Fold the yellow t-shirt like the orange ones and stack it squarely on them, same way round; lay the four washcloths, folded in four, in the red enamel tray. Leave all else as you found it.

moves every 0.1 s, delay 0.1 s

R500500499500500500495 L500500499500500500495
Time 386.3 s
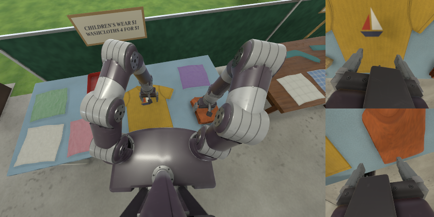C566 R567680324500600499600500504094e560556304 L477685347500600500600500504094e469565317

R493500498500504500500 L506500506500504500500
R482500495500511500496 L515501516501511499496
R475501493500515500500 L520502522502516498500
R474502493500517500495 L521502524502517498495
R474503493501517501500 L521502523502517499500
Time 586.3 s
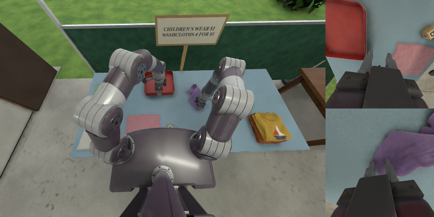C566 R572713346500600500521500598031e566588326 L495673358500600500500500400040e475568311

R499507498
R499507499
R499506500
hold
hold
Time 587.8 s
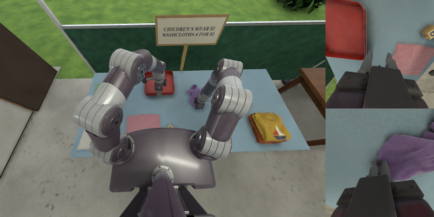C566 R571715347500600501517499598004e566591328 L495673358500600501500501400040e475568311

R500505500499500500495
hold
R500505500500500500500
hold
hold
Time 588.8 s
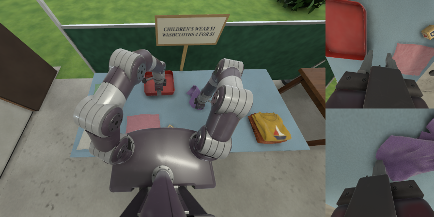C566 R571715345500600501517499599000e566590327 L495673358500600500500500400040e475568311

R499503495
hold
hold
R499498497
R499493497499500500513
R500492500
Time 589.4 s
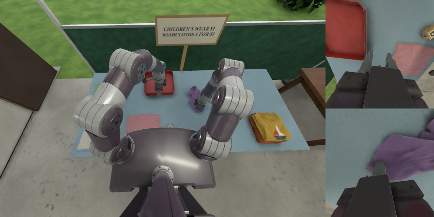C566 R571714343500600501517499599000e566590326 L494673357500600500500500400040e475568310

R500493501500500500514
R501494503
R501495505500500500513
R501497506
R501498506
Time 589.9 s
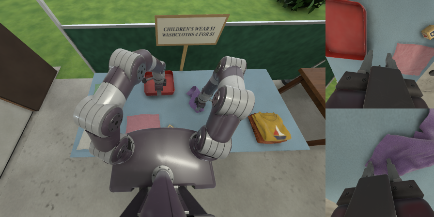C566 R571711345500600501517499598040e566587326 L494673358500600500500500400040e475568310

R500499504
R500500502
hold
hold
R498502493
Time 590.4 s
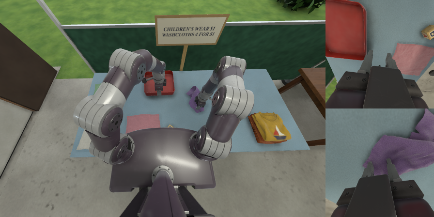C566 R571711346500600500517500599040e566587326 L494673358500600500500500400040e475568310

R497503486501500500497
R497504484502500500500
R497504486502500499500
R498505491502500499500
R498505494502500500500
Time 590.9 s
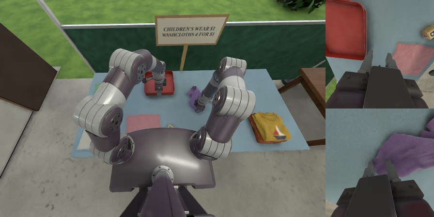C566 R570712341501600503517497598037e566587325 L494673358500600500500500400040e475568311

R499505496
R499505498
R500505499
R500505500
R500503499500500500497
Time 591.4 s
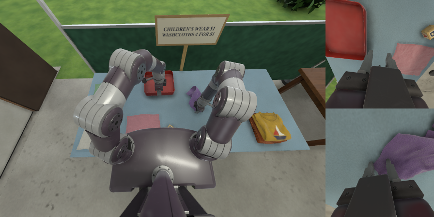C566 R570715339500600504517496598037e565589323 L495673358500600500500500400040e475568311

R500503499500500500509
hold
hold
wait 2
R499503500498500500500
R499503500496500500500
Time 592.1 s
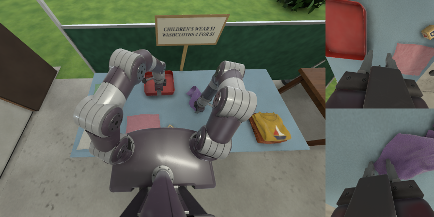C566 R570715339500600504517496598036e566590323 L495673358500600501500501400040e475568311

R500503500496500501500
R500503500496500501500
hold
hold
R500503499499500500500
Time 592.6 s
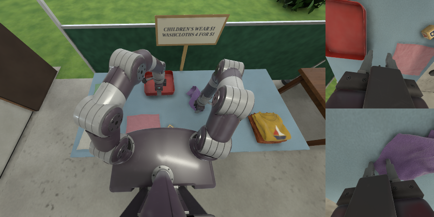C566 R570715340499600497517503598036e566590326 L495673358500600501500501400040e475568311

hold
hold
R500505499500500500500
R500506499502500500500
R500507499502500500500
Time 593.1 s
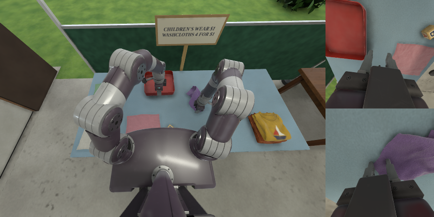C566 R570715340500600498517502598035e566590326 L495673358500600501500501400040e475568311

R500507499501500500500
hold
R500507499500500500500
hold
hold
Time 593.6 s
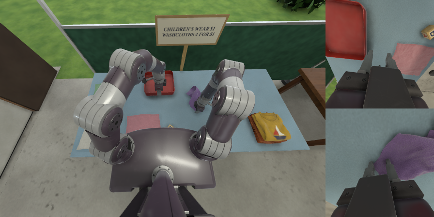C565 R570715340500600501517499599036e566590325 L495673358500600501500501400040e475568311

R500507499500500500495
R500507500
hold
hold
R500507500500500500497
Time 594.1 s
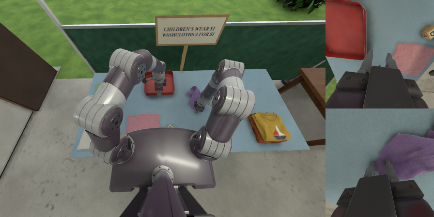C565 R570715340500600501517499599031e566590326 L495673358500600501500501400040e475568311

hold
R500507500500500500495
hold
R499507500500500500496
R500507501
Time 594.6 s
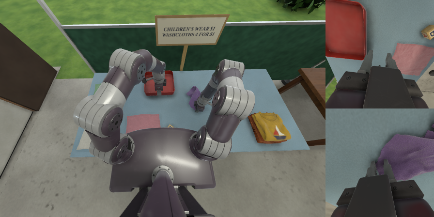C565 R570715341500600501517499598021e566590326 L495673358500600501500501400040e475568311

R500507500499500500496
R500507501
R499507500500500500496
hold
R499507499499500501494
